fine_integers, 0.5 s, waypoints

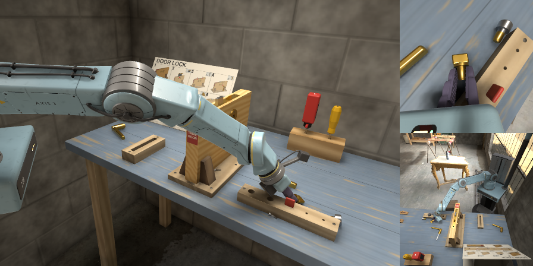R 833 -237 26, 60 -28 -75, -13 -96 26, 16. Base. Camera 353 -684 486, 36 83 -42, 92 -38 5
83283,-23727,2648,26950,-519,9398,1617,0,0,0

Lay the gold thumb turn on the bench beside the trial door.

83284,-23712,5443,26952,-523,9396,0,8,1,0
